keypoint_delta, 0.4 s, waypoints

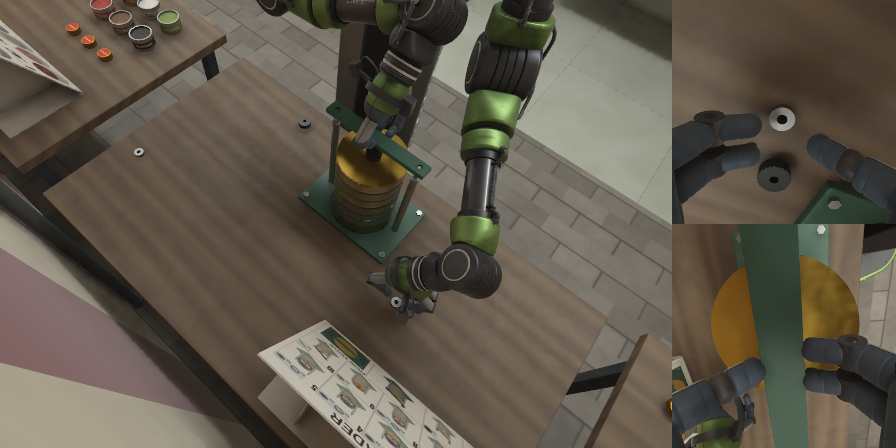R 108 604 488, -2 100 1, 66 1 76, 23, tips 0 -21 129, 12 20 131, -12 19 130. L 171 817 259, 0 100 1, -93 -1 36, 30, tips 0 24 129, 12 -23 131, -12 -23 131. Base. Camera 851, 5 89 46, 100 -6 0

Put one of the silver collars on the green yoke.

R500520500510500512490500489t500508496i500494497m500494497 L499500500505500499496500502t500499501i500500500m500500500 B500501500
